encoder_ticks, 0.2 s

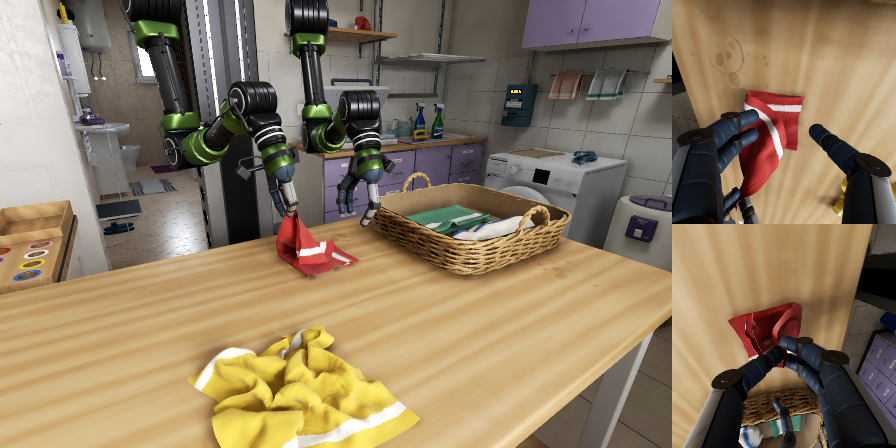R joints -16 8 111 1 -85 -159, 516 -64 1015, -14 21 -97, -99 1 15, 0, tips 0 -7 146, 12 4 147, -12 5 148. L joints -14 15 98 -1 -80 -163, 574 77 996, -13 -14 -98, 99 0 -14, 55, tips 0 37 145, 12 -35 147, -12 -36 147. Torso joints 733. Base. Camera 1190 -361 1263, -79 49 -36, 53 85 0
1872,2143,3307,2055,1075,243,0,0,-7,146,12,4,147,-12,5,148,1889,2223,3165,2034,1133,193,55,0,37,145,12,-35,147,-12,-36,147,733,0,0,2048

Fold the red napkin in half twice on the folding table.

1871,2142,3309,2054,1075,240,0,0,10,137,12,-10,140,-12,-11,141,1889,2222,3168,2034,1130,193,55,0,37,145,12,-36,147,-12,-36,147,733,0,0,2048
